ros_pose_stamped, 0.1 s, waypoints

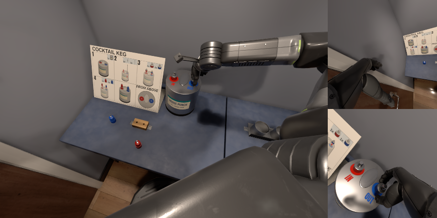R 449 -357 214, 0 0 -100, 86 -50 0, 38, tips 15 20 124, 24 73 125, 7 74 126, -10 40 65, -21 39 58. L 343 353 612, 0 0 -100, -100 0 0, 96, tips 15 12 123, 21 -106 124, 4 -106 125, -13 -107 122, -28 -104 102. Base. Head -23 54. Camera 57 -29 662, 53 -23 -81, -40 -92 0
right_pose: {position: {x: 0.4489, y: -0.3569, z: 0.2142}, orientation: {x: 0.867, y: 0.498, z: 0.000, w: 0.001}}
right_gripper: {position: 0.0383}
right_thumb: {thumb_x: 0.0149, thumb_y: 0.0201, thumb_z: 0.1244}
right_index: {index_x: 0.0238, index_y: 0.0728, index_z: 0.1253}
right_middle: {middle_x: 0.0068, middle_y: 0.0739, middle_z: 0.1257}
right_ring: {ring_x: -0.0097, ring_y: 0.0404, ring_z: 0.0649}
right_little: {little_x: -0.0211, little_y: 0.0395, little_z: 0.0581}
left_pose: {position: {x: 0.3429, y: 0.3534, z: 0.6120}, orientation: {x: -0.707, y: 0.707, z: 0.002, w: 0.000}}
left_gripper: {position: 0.0960}
left_thumb: {thumb_x: 0.0150, thumb_y: 0.0120, thumb_z: 0.1231}
left_index: {index_x: 0.0211, index_y: -0.1057, index_z: 0.1242}
left_middle: {middle_x: 0.0040, middle_y: -0.1062, middle_z: 0.1253}
left_ring: {ring_x: -0.0126, ring_y: -0.1069, ring_z: 0.1215}
left_little: {little_x: -0.0282, little_y: -0.1044, little_z: 0.1022}
base: {forward: 0.0000, left: 0.0000, turn_left: 0.000}
head: {pan: -0.408, tilt: 0.950}

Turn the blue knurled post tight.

right_pose: {position: {x: 0.4493, y: -0.3569, z: 0.2137}, orientation: {x: 0.794, y: 0.608, z: 0.006, w: 0.002}}
right_gripper: {position: 0.0384}
right_thumb: {thumb_x: 0.0144, thumb_y: 0.0200, thumb_z: 0.1245}
right_index: {index_x: 0.0238, index_y: 0.0720, index_z: 0.1253}
right_ring: {ring_x: -0.0098, ring_y: 0.0407, ring_z: 0.0640}
right_little: {little_x: -0.0209, little_y: 0.0395, little_z: 0.0597}
left_pose: {position: {x: 0.3434, y: 0.3535, z: 0.6119}, orientation: {x: -0.707, y: 0.707, z: 0.000, w: -0.001}}
base: {forward: 0.0007, left: 0.0000, turn_left: 0.001}
